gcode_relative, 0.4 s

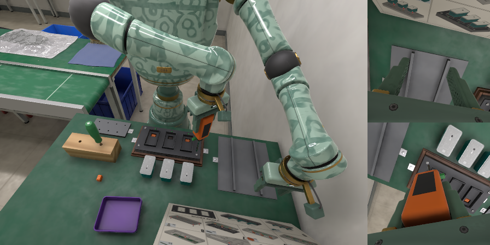R 399 146 226, 1 -1 -100, 53 -85 1, 42. L 563 348 141, -1 0 -100, -13 -99 1, 60. Base. Camera 736 70 636, -64 3 -76, -2 100 5

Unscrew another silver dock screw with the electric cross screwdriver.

T1 G91 G1 X0.1 Y0.9 Z-0.1 A0.0 B0.0 C0.0 S31.9
